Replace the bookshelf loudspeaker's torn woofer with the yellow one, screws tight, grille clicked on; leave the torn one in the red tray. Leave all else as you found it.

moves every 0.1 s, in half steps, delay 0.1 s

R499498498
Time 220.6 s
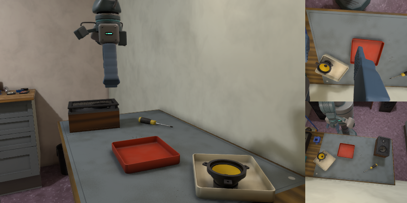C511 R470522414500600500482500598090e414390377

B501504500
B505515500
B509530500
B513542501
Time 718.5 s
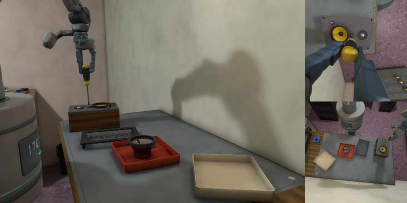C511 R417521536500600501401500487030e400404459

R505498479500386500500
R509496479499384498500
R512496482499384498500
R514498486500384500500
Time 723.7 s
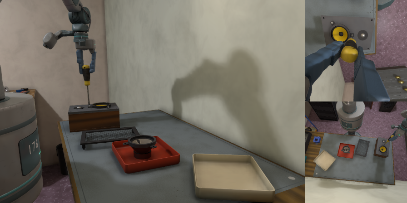C511 R418521536500600501401500487029e400404459

R503498480498386501500
R507498480500386500500
R510496483502384499500
R514496486501384497500
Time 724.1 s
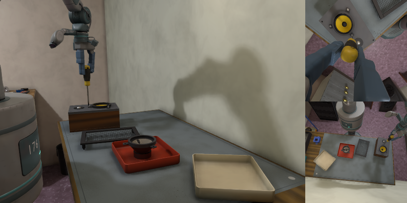C511 R419522532499600500447499415029e400403457

R515498490501394497500
R509504494499442498500
R499510498499492498500
hold
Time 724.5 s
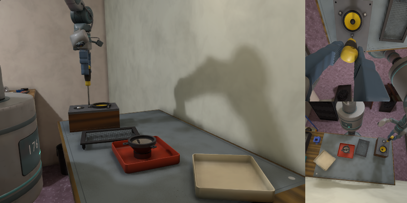C511 R422522531500600499503499400029e401403456

R497510497500504500500
hold
hold
R497502499
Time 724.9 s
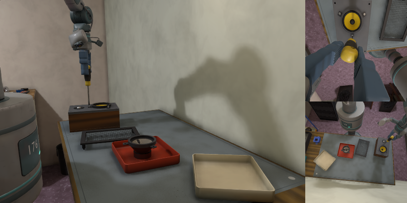C511 R422522531500600500501500400029e401403456

R497494499
hold
R499494496
R499494496502500499500
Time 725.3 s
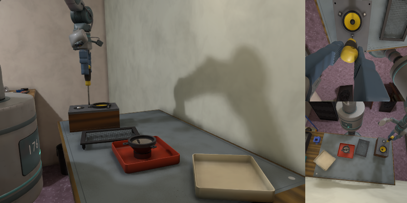C511 R422521531500600499500499400029e401403456

hold
hold
hold
R497500499
R497502499500498500500
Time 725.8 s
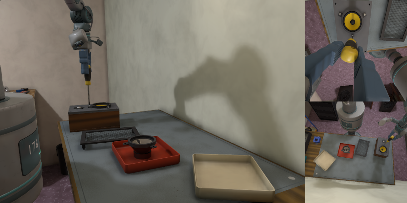C511 R422521531500600500500500400029e401402456

R499502498
R499502496
R499504496
R497506497
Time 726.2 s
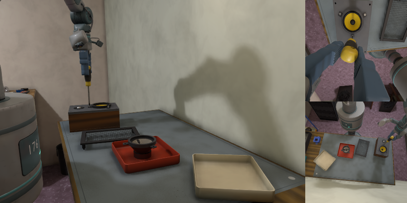C511 R422522531500600500501500400029e401403456

R497504499501500502500
hold
hold
hold
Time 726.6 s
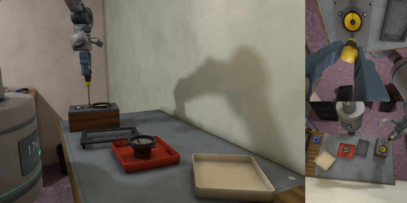C511 R422522531500600500501500400029e401403457

R489504500500548500500
R482504503500598500500
R481504507500614500500
R485504512501614502500
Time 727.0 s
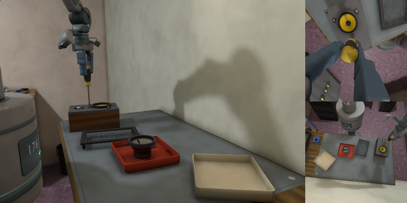C511 R420522532501600500466500406029e400403457

R491504514501614504500
R493504516503614503500
R497504514503614501500
R500504515502614499500
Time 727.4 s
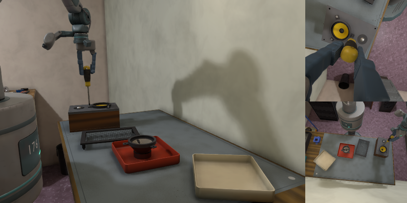C511 R418522536500600499403500475029e400405459

R506504515502614499500
R509504512503614501500
R514504507503616501500
R513504506502616499500
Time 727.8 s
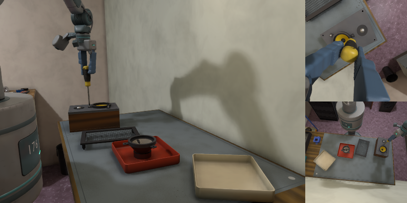C511 R420522539500600499418500558029e401407462

R514504503501614497500
R516504498501614497500
R517504493500616500500
R515504490500616500500
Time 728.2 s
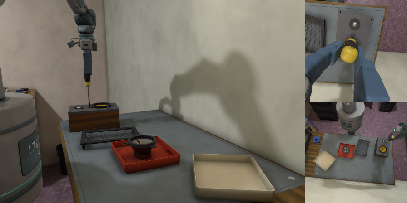C511 R423522540499600500492500600029e402408462

R512504487499614498500
R510504483499614498500
R507504480497614499500
R505504479497614499500
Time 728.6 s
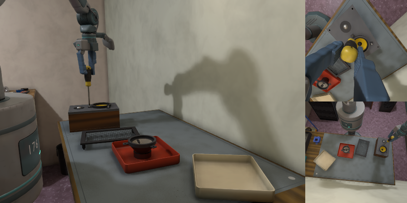C511 R426522538499600501571500571029e404407461

R500504478497614499500
R496502480497608499500
R497494486498568501500
R499488496498516501500
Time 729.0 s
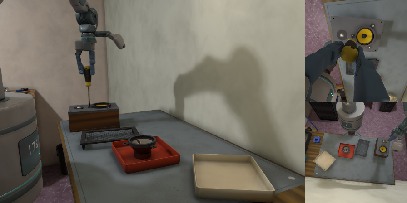C511 R427522534501600501600499499029e404405459

R500488506498454501500
R498494512498408501500
R495496515501388502500
R491496514503386501500
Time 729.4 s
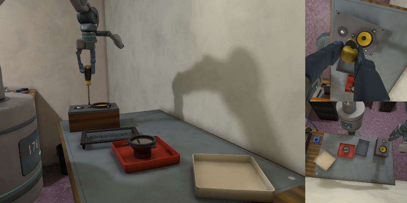C511 R427521536500600499595500531029e404406460

R488498513504386500500
R487498510503386501500
R483498507503386501500
R482496503503386501500
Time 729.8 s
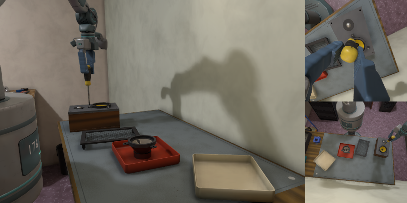C511 R425521540500600500527500596029e403407461

R480496499501386502500
R481496495500386500500
R481498490500386500500
R482498488501384502500
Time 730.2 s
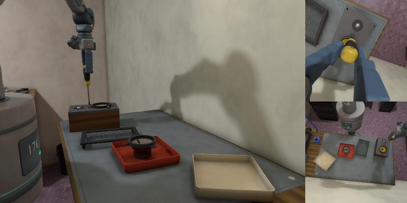C511 R421521540500600500444500583029e401407461

R485498484499384503500
R489496483500386500500
R493496481500386500500
R496496480500384500500
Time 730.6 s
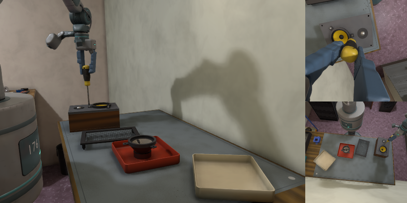C511 R418522537499600500400499509029e400405460

R500498478500384500500
R505498479500386500500
R508498482499386498500
R511496485499384498500
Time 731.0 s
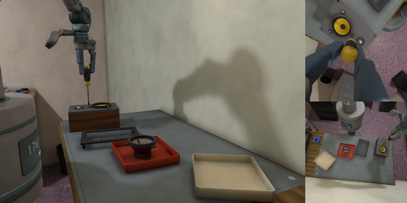C511 R419522533499600500430499429029e400403457

R513498489500384500500
R513498490500394500500
R508504493501442497500
R500508496501492497500
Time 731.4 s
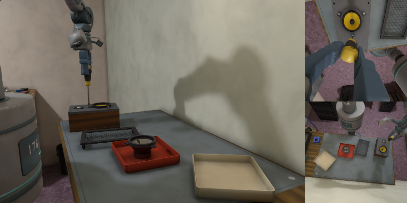C511 R422522531499600499502499400029e401403456

R497510497
hold
hold
R492504501498550501500
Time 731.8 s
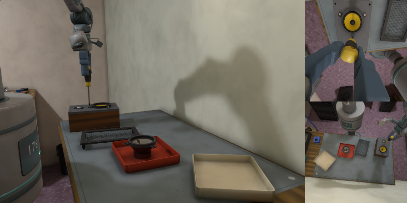C511 R422523531501600500500500400029e401403456

R484504504498598501500
R482504509500614500500
R483504511501614502500
R488504513501614502500
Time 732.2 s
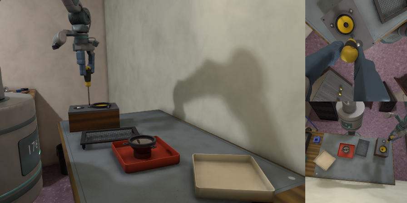C511 R419523533501600499437500422029e400404458

R493504516501616502500
R498504516503616501500
R501504514503614501500
R505504513502614499500
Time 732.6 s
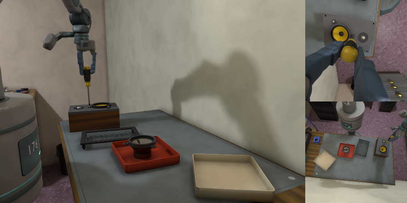C511 R418523536500600498400500497029e400406460

R507504512502616499500
R510504509501616497500
R513504506501616497500
R515504500501616497500
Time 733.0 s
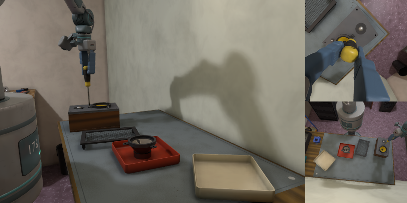C511 R421523540499600498433501575029e401408462

R516504498501616497500
R515504494500614496500
R516504491499614496500
R514504486499616496500
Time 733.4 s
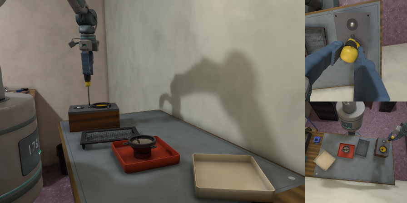C511 R424523540499600500514500599029e403408462

R510504483499616496500
R507504480497616497500
R505504479497616499500
R500504478496614500500
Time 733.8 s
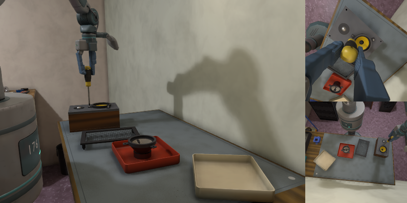C511 R427523537500600501578500562029e404407461

R498502479496606500500
R497494486496568500500
R499488496496516500500
R498488505498454501500
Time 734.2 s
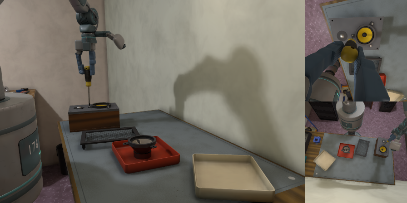C511 R427522534500600500600500495029e404405459

R496494512501408502500
R495496515503388501500
R491498514503386501500
R487496511503386501500
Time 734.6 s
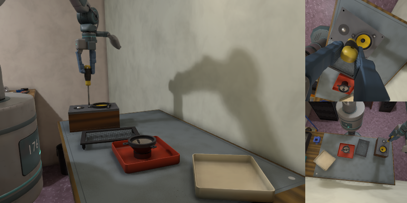C511 R426522537500600499580501560029e404407460

R486496508503386501500
R483496507503386503500
R482498503503386503500
R480498499503384501500
